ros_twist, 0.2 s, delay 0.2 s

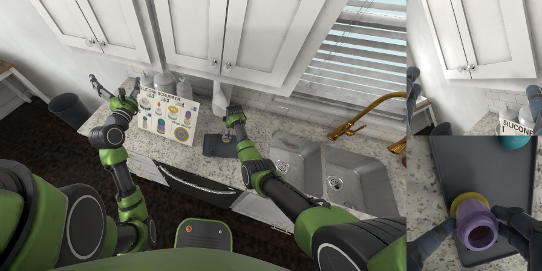R 667 -102 990, -20 2 -98, -98 4 20, 41, tips 0 -29 145, 12 29 146, -12 30 147. L 562 366 1448, 86 47 21, 51 -79 -34, 126, tips 0 75 145, 12 -74 147, -12 -74 147. Base. Head 5 57. Camera 105 7 1828, 54 5 -84, 9 -100 0

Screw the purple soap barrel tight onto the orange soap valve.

right_twist: {linear: {x: -0.026, y: -0.007, z: -0.009}, angular: {x: 0.00, y: 0.00, z: 0.00}}
right_gripper: {position: 0.023}
right_thumb: {thumb_x: 0.000, thumb_y: 0.000, thumb_z: 0.000}
right_index: {index_x: 0.000, index_y: 0.000, index_z: 0.000}
right_middle: {middle_x: 0.000, middle_y: -0.006, middle_z: -0.002}
left_twist: {linear: {x: 0.000, y: 0.000, z: 0.000}, angular: {x: 0.00, y: 0.00, z: 0.00}}
left_gripper: {position: 0.126}
left_thumb: {thumb_x: 0.000, thumb_y: 0.000, thumb_z: 0.000}
left_index: {index_x: 0.000, index_y: 0.000, index_z: 0.000}
left_middle: {middle_x: 0.000, middle_y: 0.000, middle_z: 0.000}
cmd_vel: {linear: {x: 0.000, y: 0.000}, angular: {z: 0.00}}
head: {pan: 0.00, tilt: 0.00}
